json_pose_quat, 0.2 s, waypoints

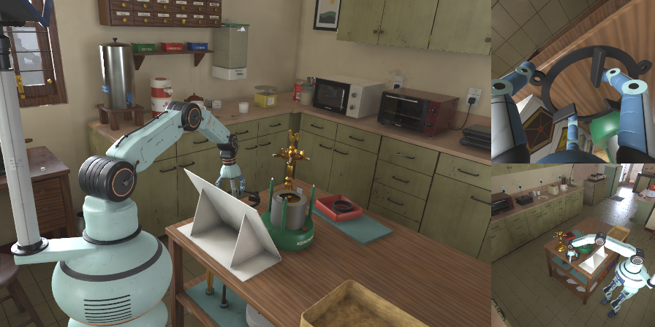R 467 -460 70, -9 -12 -99, -53 -83 15, 102, tips 0 -70 146, 42 24 148, -51 29 147. Base. Camera -1019 -162 846, 90 -21 -38, -21 -98 5
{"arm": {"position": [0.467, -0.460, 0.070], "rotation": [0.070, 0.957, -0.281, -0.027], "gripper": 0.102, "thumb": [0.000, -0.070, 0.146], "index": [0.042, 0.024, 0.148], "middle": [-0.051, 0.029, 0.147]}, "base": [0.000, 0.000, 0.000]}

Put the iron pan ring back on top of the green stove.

{"arm": {"position": [0.467, -0.461, 0.175], "rotation": [0.073, 0.955, -0.285, -0.030], "gripper": 0.088, "thumb": [-0.001, -0.043, 0.147], "index": [0.035, 0.014, 0.147], "middle": [-0.032, 0.002, 0.143]}}
